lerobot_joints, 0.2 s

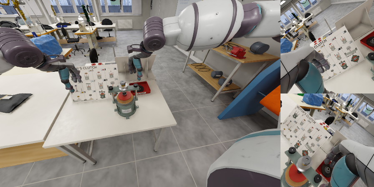R joints -25 117 57 126 70 -64 69, 661 -249 329, 0 2 -100, 100 -1 0, 60, tips 21 18 153, 34 98 154, 9 99 154. L joints 122 46 -87 111 66 -70 52, 749 83 314, 0 0 -100, -95 31 0, 68, tips 21 -14 153, 34 -102 154, 9 -102 154. Torso joints 431. Camera 212 -40 630, 65 -34 -68, -47 -88 0
{"right_j1.pos": -24.6, "right_j2.pos": 117.0, "right_j3.pos": 57.0, "right_j4.pos": 126.2, "right_j5.pos": 69.6, "right_j6.pos": -63.5, "right_j7.pos": 68.8, "right_grip.pos": 50, "right_thumb_x.pos": 20.6, "right_thumb_y.pos": 17.9, "right_thumb_z.pos": 152.8, "right_index_x.pos": 34.1, "right_index_y.pos": 97.8, "right_index_z.pos": 154.2, "right_middle_x.pos": 8.7, "right_middle_y.pos": 98.6, "right_middle_z.pos": 154.1, "left_j1.pos": 122.1, "left_j2.pos": 45.5, "left_j3.pos": -87.5, "left_j4.pos": 111.3, "left_j5.pos": 66.3, "left_j6.pos": -69.6, "left_j7.pos": 52.4, "left_grip.pos": 57, "left_thumb_x.pos": 21.4, "left_thumb_y.pos": -14.0, "left_thumb_z.pos": 153.2, "left_index_x.pos": 34.1, "left_index_y.pos": -101.7, "left_index_z.pos": 154.5, "left_middle_x.pos": 9.3, "left_middle_y.pos": -102.2, "left_middle_z.pos": 154.3, "t1.pos": 431.1}

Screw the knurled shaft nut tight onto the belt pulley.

{"right_j1.pos": -21.6, "right_j2.pos": 110.9, "right_j3.pos": 54.7, "right_j4.pos": 128.5, "right_j5.pos": 68.9, "right_j6.pos": -67.8, "right_j7.pos": 69.5, "right_grip.pos": 51, "right_thumb_x.pos": 21.5, "right_thumb_y.pos": 18.0, "right_thumb_z.pos": 152.7, "right_index_x.pos": 34.1, "right_index_y.pos": 98.1, "right_index_z.pos": 154.2, "right_middle_x.pos": 8.7, "right_middle_y.pos": 98.4, "right_middle_z.pos": 154.2, "left_j1.pos": 122.1, "left_j2.pos": 45.5, "left_j3.pos": -87.5, "left_j4.pos": 111.2, "left_j5.pos": 66.3, "left_j6.pos": -69.7, "left_j7.pos": 52.4, "left_grip.pos": 57, "left_thumb_x.pos": 21.4, "left_thumb_y.pos": -14.1, "left_thumb_z.pos": 153.2, "left_index_x.pos": 34.0, "left_index_y.pos": -102.8, "left_index_z.pos": 154.5, "left_middle_x.pos": 9.3, "left_middle_y.pos": -102.4, "left_middle_z.pos": 154.3, "t1.pos": 431.2}
